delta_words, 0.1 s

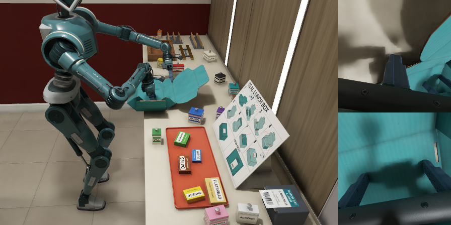R -66 841 1364, 26 97 2, 7 0 -100, 100. L 35 822 1592, 19 81 -56, -5 -56 -83, 0. Base. Camera 1678, 1 56 83, 100 -2 0

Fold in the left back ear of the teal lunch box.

R left 1 down 10 near 1 tipnear 1 open 1 L left 27 up 14 near 1 tipnear 1 cw 1 B500500500
